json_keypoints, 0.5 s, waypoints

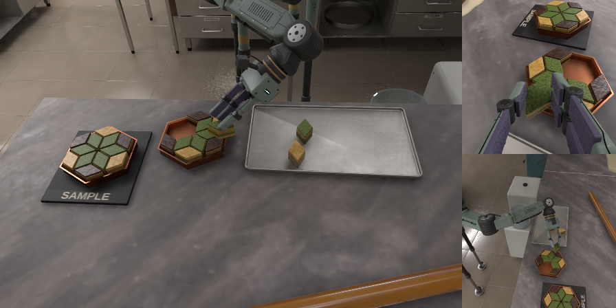R 831 -304 965, 13 -78 -61, -99 -12 -6, 33. Camera 1503 -343 1541, -69 5 -72, 15 99 -7
{"arm": {"points": [815.5, -210.1, 1038.8, 857.5, -300.4, 966.8, 805.0, -306.7, 963.5]}}

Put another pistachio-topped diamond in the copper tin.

{"arm": {"points": [744.7, -310.2, 1028.4, 798.4, -395.0, 958.1, 750.2, -406.1, 952.3]}}
